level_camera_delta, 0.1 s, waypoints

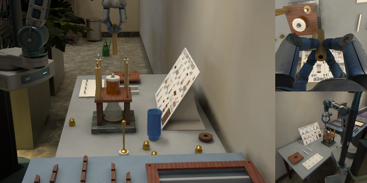R -98 328 1642, 0 100 0, 73 0 68, 15, tips 0 -18 156, 17 0 156, 0 16 156, -17 0 156. Base. Camera 1459, 0 35 94, 100 0 0

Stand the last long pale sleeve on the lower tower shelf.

R520480430500499500486t500510495i485500492m500485492r515500492 B500500500
